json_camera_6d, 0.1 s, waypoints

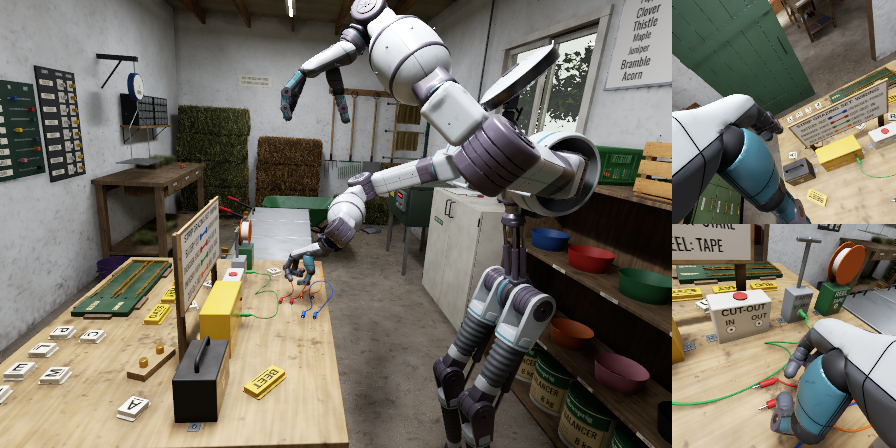R -147 214 1339, -27 96 -3, -75 -19 63, 11, tips 24 36 133, 26 80 135, 9 54 93. L -46 -266 912, -6 96 27, 97 0 23, 119, tips 21 14 152, 30 -130 154, 6 -130 154. Base. Camera 643, 6 -96 -26
{"right": {"position": [-0.147, 0.214, 1.339], "rotation": [-0.599, -0.194, -0.777, -0.752, -0.195, 0.629], "gripper": 0.011, "thumb": [0.024, 0.036, 0.133], "index": [0.026, 0.080, 0.135], "middle": [0.009, 0.054, 0.093]}, "left": {"position": [-0.046, -0.266, 0.912], "rotation": [-0.225, -0.275, 0.935, 0.972, -0.003, 0.234], "gripper": 0.119, "thumb": [0.021, 0.014, 0.152], "index": [0.030, -0.130, 0.154], "middle": [0.006, -0.130, 0.154]}, "base": [0.000, 0.000, 0.000]}

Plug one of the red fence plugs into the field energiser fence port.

{"right": {"position": [-0.137, 0.232, 1.364], "rotation": [-0.526, -0.197, -0.828, -0.806, -0.198, 0.558], "gripper": 0.011, "thumb": [0.024, 0.036, 0.133], "index": [0.026, 0.081, 0.135], "middle": [0.009, 0.054, 0.093]}, "left": {"position": [-0.046, -0.266, 0.912], "rotation": [-0.227, -0.271, 0.936, 0.972, -0.005, 0.234], "gripper": 0.119, "thumb": [0.021, 0.014, 0.152], "index": [0.030, -0.130, 0.154], "middle": [0.006, -0.130, 0.154]}, "base": [0.000, 0.000, 0.000]}
